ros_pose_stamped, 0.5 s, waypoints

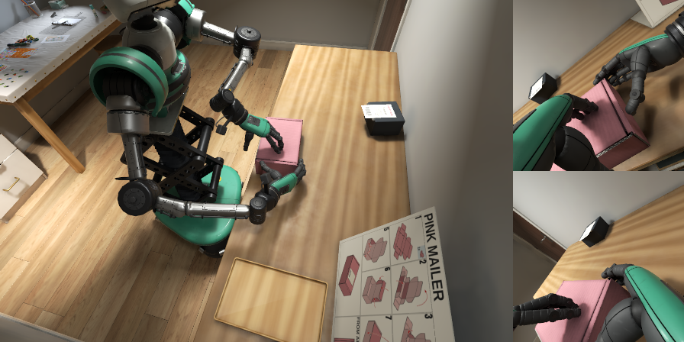R 470 -227 877, -21 96 -18, 97 19 -14, 96, tips 15 -20 119, 21 114 119, 4 114 121, -12 115 117, -28 112 97. L 400 -175 884, 8 0 -100, -99 10 -8, 96, tips 16 12 123, 22 -106 124, 4 -111 124, -12 -107 122, -28 -104 102. Base. Camera 474 -821 1591, -9 61 -79, 100 8 -6
right_pose: {position: {x: 0.4696, y: -0.2269, z: 0.8766}, orientation: {x: -0.522, y: -0.562, z: -0.367, w: 0.527}}
right_gripper: {position: 0.0960}
right_thumb: {thumb_x: 0.0154, thumb_y: -0.0201, thumb_z: 0.1186}
right_index: {index_x: 0.0211, index_y: 0.1139, index_z: 0.1194}
right_middle: {middle_x: 0.0041, middle_y: 0.1140, middle_z: 0.1209}
right_ring: {ring_x: -0.0121, ring_y: 0.1148, ring_z: 0.1173}
right_little: {little_x: -0.0280, little_y: 0.1121, little_z: 0.0967}
left_pose: {position: {x: 0.3997, y: -0.1754, z: 0.8843}, orientation: {x: -0.671, y: 0.741, z: -0.028, w: 0.028}}
left_gripper: {position: 0.0960}
left_thumb: {thumb_x: 0.0156, thumb_y: 0.0123, thumb_z: 0.1230}
left_index: {index_x: 0.0215, index_y: -0.1061, index_z: 0.1241}
left_middle: {middle_x: 0.0040, middle_y: -0.1113, middle_z: 0.1243}
left_ring: {ring_x: -0.0121, ring_y: -0.1066, ring_z: 0.1216}
left_little: {little_x: -0.0279, little_y: -0.1040, little_z: 0.1024}
base: {forward: 0.0000, left: 0.0000, turn_left: 0.000}

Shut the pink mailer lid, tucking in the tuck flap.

right_pose: {position: {x: 0.4710, y: -0.2381, z: 0.8791}, orientation: {x: -0.541, y: -0.543, z: -0.385, w: 0.514}}
right_thumb: {thumb_x: 0.0154, thumb_y: -0.0192, thumb_z: 0.1197}
right_index: {index_x: 0.0211, index_y: 0.1119, index_z: 0.1204}
right_middle: {middle_x: 0.0041, middle_y: 0.1130, middle_z: 0.1219}
right_ring: {ring_x: -0.0121, ring_y: 0.1138, ring_z: 0.1183}
right_little: {little_x: -0.0280, little_y: 0.1101, little_z: 0.0977}
left_pose: {position: {x: 0.3985, y: -0.1755, z: 0.8959}, orientation: {x: -0.670, y: 0.741, z: -0.025, w: 0.025}}
left_thumb: {thumb_x: 0.0156, thumb_y: 0.0126, thumb_z: 0.1234}
left_index: {index_x: 0.0210, index_y: -0.1066, index_z: 0.1242}
left_middle: {middle_x: 0.0041, middle_y: -0.1030, middle_z: 0.1265}
left_ring: {ring_x: -0.0120, ring_y: -0.1066, ring_z: 0.1216}
left_little: {little_x: -0.0279, little_y: -0.1043, little_z: 0.1025}
base: {forward: 0.0000, left: -0.0001, turn_left: 0.000}
